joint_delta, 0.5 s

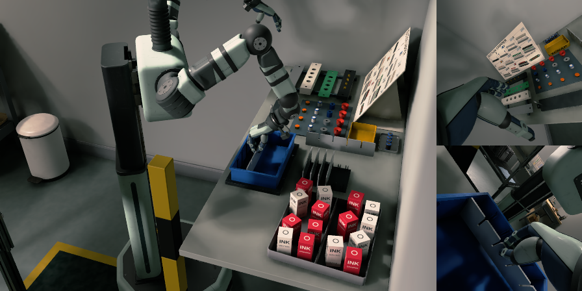R joints 127 -4 -5 108 -31 -54 -141, 342 -160 66, -5 1 -100, -93 36 5, 0, tips 13 34 104, 18 46 105, 3 45 105, -11 43 102. L joints 170 36 34 117 51 -19 -19, 469 228 344, 0 0 -100, -100 0 0, 81, tips 13 10 103, 18 -89 104, 3 -89 105, -11 -90 102. Torso joints 762. Base. Camera 6 -1495 1076, 12 80 -58, 98 -17 -3

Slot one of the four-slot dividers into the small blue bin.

R486498499495502510496501t500513495i499489496m500498499r500498499 L500500500500500500500500 B500500500
